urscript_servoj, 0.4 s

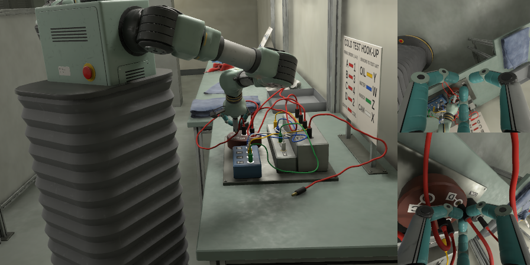R joints 64 34 -90 99 62 -64 61, 563 -91 96, 44 27 -86, 72 46 52, 10, tips 0 -10 130, 13 6 133, -13 6 133. L joints 105 57 -82 116 134 -123 -38, 473 293 411, 26 4 -97, 74 64 22, 22, tips 0 19 133, 16 -9 133, -17 -10 133. Torso joints 500. Base. Camera -751 -934 561, 75 59 -29, 60 -80 -8
servoj([1.1147, 0.5950, -1.5712, 1.7312, 1.0807, -1.1229, 1.0694]) # right
rq_move(237) # right
set_thumb([0.000, -0.010, 0.130]) # right
set_index([0.013, 0.006, 0.133]) # right
set_middle([-0.013, 0.006, 0.133]) # right
servoj([1.8283, 0.9871, -1.4381, 2.0283, 2.3428, -2.1394, -0.6686]) # left
rq_move(215) # left
set_thumb([0.000, 0.019, 0.133]) # left
set_index([0.016, -0.009, 0.133]) # left
set_middle([-0.017, -0.010, 0.133]) # left
set_torso([0.500])
set_base([0.000, 0.000, 0.0000])

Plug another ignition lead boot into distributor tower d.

servoj([1.2321, 0.4873, -1.6429, 1.5737, 1.4495, -1.3017, 0.9931]) # right
rq_move(254) # right
set_thumb([0.000, -0.006, 0.127]) # right
set_index([-0.002, -0.001, 0.123]) # right
set_middle([0.001, -0.001, 0.123]) # right
servoj([1.8300, 0.9877, -1.4384, 2.0307, 2.3444, -2.1396, -0.6667]) # left
rq_move(214) # left
set_index([0.017, -0.009, 0.133]) # left
set_base([0.000, 0.000, -0.0001])
